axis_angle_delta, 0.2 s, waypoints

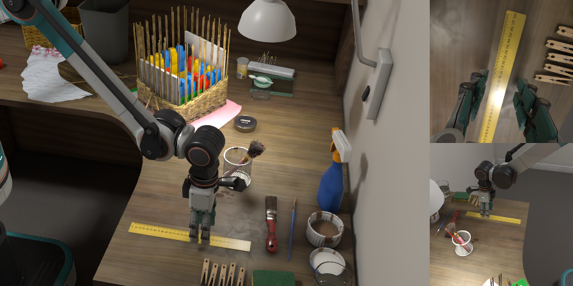R 774 -122 798, 0 0 -100, -1 -100 0, 52. Camera 905 -893 1661, -11 78 -61, 98 17 4

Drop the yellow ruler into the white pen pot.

position: 0.0 0.2 0.0
